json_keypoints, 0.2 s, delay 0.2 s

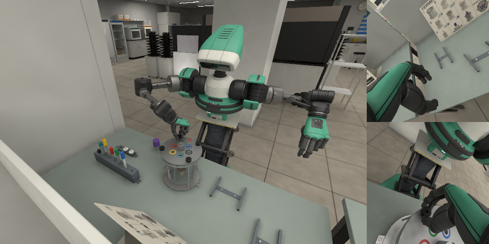R 398 -94 200, 1 0 -100, -94 34 -1, 15, tips 12 31 124, 25 59 125, 7 62 125, -10 41 57, -22 41 52. L 340 440 263, 0 -1 -100, -100 -1 0, 46, tips 15 -16 124, 24 -77 125, 6 -77 125, -10 -40 66, -22 -39 60. Base. Camera 1019 253 703, -76 -40 -51, -46 89 -1
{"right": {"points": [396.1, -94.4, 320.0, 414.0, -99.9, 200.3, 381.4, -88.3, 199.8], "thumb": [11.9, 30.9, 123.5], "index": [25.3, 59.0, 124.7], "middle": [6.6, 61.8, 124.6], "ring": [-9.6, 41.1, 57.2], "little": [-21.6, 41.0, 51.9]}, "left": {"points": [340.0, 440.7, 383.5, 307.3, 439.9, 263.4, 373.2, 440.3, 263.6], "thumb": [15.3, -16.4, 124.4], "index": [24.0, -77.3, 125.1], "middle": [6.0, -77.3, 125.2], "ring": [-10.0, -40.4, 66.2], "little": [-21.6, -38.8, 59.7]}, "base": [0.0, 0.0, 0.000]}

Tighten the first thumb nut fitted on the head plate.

{"right": {"points": [396.7, -92.8, 320.7, 407.4, -97.1, 200.8, 388.9, -88.3, 200.6], "thumb": [22.9, 62.8, 109.5], "index": [21.3, 44.6, 119.0], "middle": [5.5, 46.4, 117.3], "ring": [-10.6, 42.1, 56.2], "little": [-21.6, 42.0, 50.9]}, "left": {"points": [339.7, 441.3, 383.3, 307.1, 440.4, 263.3, 372.9, 440.8, 263.4], "thumb": [15.2, -16.6, 124.4], "index": [24.0, -76.8, 125.1], "ring": [-10.0, -40.5, 66.2], "little": [-21.4, -38.8, 59.7]}, "base": [0.0, 0.2, 0.000]}
